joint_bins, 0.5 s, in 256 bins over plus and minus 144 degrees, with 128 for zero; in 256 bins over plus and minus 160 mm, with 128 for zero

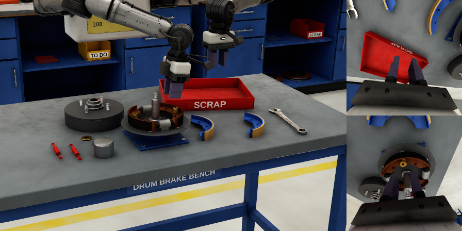R joints 102 0 -118 65 109 -78 149, 600 14 142, 0 -14 -99, 100 -1 0, 30. L joints 101 49 -102 110 96 -84 61, 492 228 189, 0 0 -100, 0 -100 0, 25. Torso joints 310. Base. Camera 2049 -641 682, -85 39 -36, 41 91 1

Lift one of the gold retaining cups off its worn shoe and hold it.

127 128 128 128 128 128 128 81 128 128 128 128 128 128 128 68 128 128 128 128
